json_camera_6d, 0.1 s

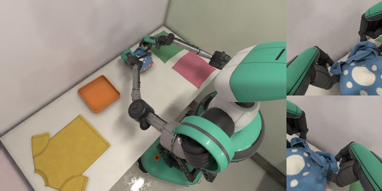R -4 -333 1208, -43 43 79, -74 -67 -4, 12, tips 15 28 124, 15 66 126, 6 44 74, -10 40 66, -21 39 59. L -91 -258 1163, -5 12 99, 51 86 -8, 3, tips 15 -35 123, 16 -62 125, 7 -44 67, -10 -41 60, -22 -41 54. Base. Camera 992, 10 -46 -88
{"right": {"position": [-0.004, -0.333, 1.208], "rotation": [-0.509, 0.608, -0.609, -0.744, -0.667, -0.043], "gripper": 0.012, "thumb": [0.015, 0.028, 0.124], "index": [0.015, 0.066, 0.126], "middle": [0.006, 0.044, 0.074], "ring": [-0.010, 0.040, 0.066], "little": [-0.021, 0.039, 0.059]}, "left": {"position": [-0.091, -0.258, 1.163], "rotation": [0.858, -0.503, 0.100, 0.511, 0.856, -0.077], "gripper": 0.003, "thumb": [0.015, -0.035, 0.123], "index": [0.016, -0.062, 0.125], "middle": [0.007, -0.044, 0.067], "ring": [-0.010, -0.041, 0.060], "little": [-0.022, -0.041, 0.054]}, "base": [0.000, 0.000, 0.000]}

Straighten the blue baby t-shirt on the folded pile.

{"right": {"position": [-0.007, -0.335, 1.207], "rotation": [-0.503, 0.611, -0.612, -0.731, -0.678, -0.076], "gripper": 0.012, "thumb": [0.015, 0.028, 0.124], "index": [0.015, 0.066, 0.126], "middle": [0.006, 0.044, 0.073], "ring": [-0.010, 0.040, 0.066], "little": [-0.021, 0.039, 0.059]}, "left": {"position": [-0.092, -0.262, 1.162], "rotation": [0.861, -0.500, 0.093, 0.505, 0.862, -0.050], "gripper": 0.004, "thumb": [0.015, -0.034, 0.124], "index": [0.016, -0.062, 0.125], "middle": [0.007, -0.043, 0.069], "ring": [-0.010, -0.041, 0.062], "little": [-0.021, -0.040, 0.056]}, "base": [0.000, 0.000, 0.000]}
